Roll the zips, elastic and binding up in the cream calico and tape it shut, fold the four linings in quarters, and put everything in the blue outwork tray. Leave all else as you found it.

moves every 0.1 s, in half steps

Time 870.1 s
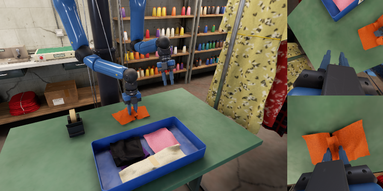C530 R483637437500600500408500460033e415560475 L536599454516593466408526529030e487561542

R502496492
R504498487
R507500483
R510500480
R509500476
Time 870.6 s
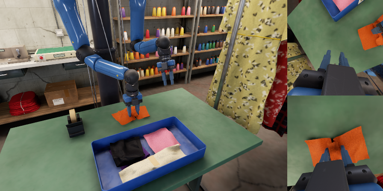C530 R485636433500600500408500460036e417559472 L536599454516593466408526529030e487561542

R510498474
R509498476
R508500480
R507500485
R505504491
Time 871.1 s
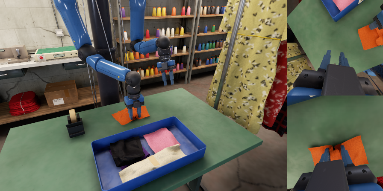C530 R487636427500600500408500460036e422557469 L536599454516593466408526529030e487561542

R504506495
R501510496
R501510498
hold
R500502500500500500509
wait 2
